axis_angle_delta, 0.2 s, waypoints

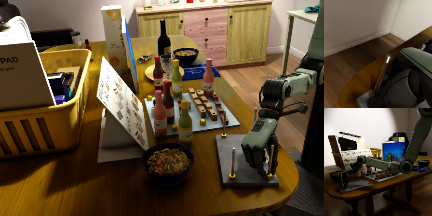R 646 257 42, -1 37 -93, 100 5 1, 4, tips 21 39 149, 21 72 150, 8 53 81, -13 50 72. Base. Camera 1233 747 666, -39 -79 -47, -88 47 -6

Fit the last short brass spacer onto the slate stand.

position: 0.0 0.0 -0.4; rotation: -0.19 -0.81 -0.55 0.2; gripper: 0.0; thumb: 0.1 0.6 -0.1; index: 0.1 -0.6 -0.2; middle: 0.0 0.0 -0.1; ring: 0.0 0.0 0.0
base: 0.0 0.0 0.0
